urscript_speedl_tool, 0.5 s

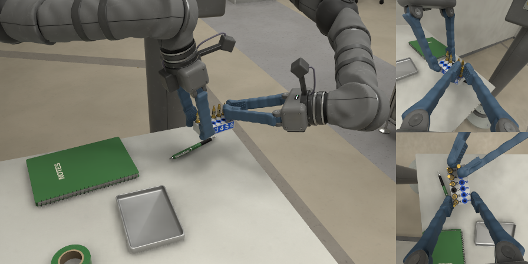R 11 443 681, 22 96 14, 51 0 -86, 39. L 76 422 708, -89 26 38, 40 0 92, 5. Camera 552, 1 56 83, 100 -2 0

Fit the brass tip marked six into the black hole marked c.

speedl(in_tool([0.001, -0.002, 0.001, -0.02, 0.00, 0.08]), a=5) # right
rq_move(194) # right
speedl(in_tool([0.069, -0.004, -0.011, 0.08, 0.00, -0.02]), a=5) # left
rq_move(254) # left
